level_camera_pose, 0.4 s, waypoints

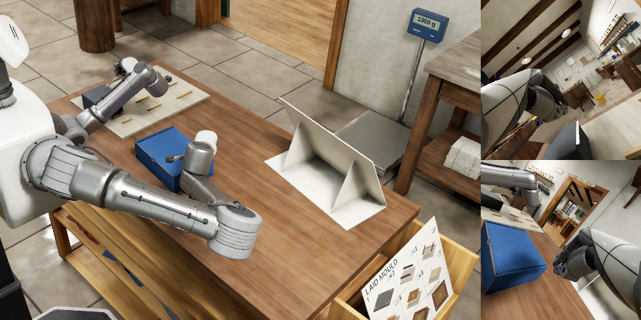R -67 1012 1284, 5 90 44, 11 -44 89, 0, tips 18 44 134, 25 55 136, 6 53 135, -11 56 131. L -406 1013 1776, -52 67 52, 48 74 -48, 0, tips 18 -44 133, 25 -57 135, 7 -58 134, -11 -56 131. Base. Camera 1189, 3 63 78, 100 -5 0
R483753571505590544511456589000t500500500i500500500m500500500r500500500 L398753694448567552548574452000t500500500i500500500m500500500r500500500 B500500500

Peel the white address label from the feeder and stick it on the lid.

Rt500503499i499497499 L408743701468567567530574440000t499493497i499505498r500502499
